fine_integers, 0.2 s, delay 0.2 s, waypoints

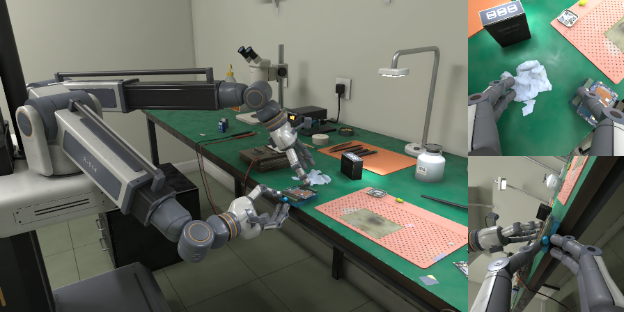R 469 -475 10, 98 20 0, 8 -41 -91, 14, tips 0 -16 145, 12 15 147, -12 14 146. L 604 -414 37, 41 -34 -85, -67 -74 -3, 98, tips 0 58 145, 12 -56 147, -12 -56 147. Camera 17 -1100 409, 44 83 -34, 88 -48 -4
46859,-47480,981,-15722,7877,-13754,1391,0,-1633,14505,1151,1510,14665,-1152,1425,14621,60403,-41412,3700,26719,-10350,7769,9767,0,5843,14527,1151,-5634,14693,-1152,-5634,14692

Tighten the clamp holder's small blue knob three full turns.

46949,-47926,631,-20379,-98,-20033,1419,0,-1690,14508,1151,1497,14669,-1151,1370,14559,60395,-41407,3194,26897,-10401,7761,9648,0,5647,14563,1151,-5708,14660,-1152,-5708,14660
